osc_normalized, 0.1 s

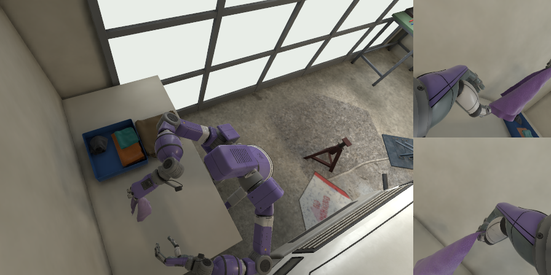R 600 -135 453, 37 -19 -91, 93 3 37, 0, tips 13 42 124, 22 49 125, 4 48 125, -13 47 122. L 593 73 255, -7 -96 -26, -99 9 -9, 44, tips 15 -18 125, 21 -76 125, 4 -76 125, -13 -76 122. Base. Camera 618 144 1469, -38 -30 -87, -79 59 15

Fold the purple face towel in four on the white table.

[0.000, 0.000, 0.000, 0.000, 0.000, 0.000, 0.99, 0.000, 0.000, 0.000, 0.000, 0.000, 0.000, 0.000, 0.000, 0.000, 0.000, 0.000, 0.000, 0.000, 0.000, 0.000, 0.000, 0.000, 0.000, 0.08, 0.000, 0.000, 0.000, 0.000, 0.000, 0.000, 0.000, 0.000, 0.000, 0.000, 0.000, 0.000, 0.000, 0.000, 0.000]
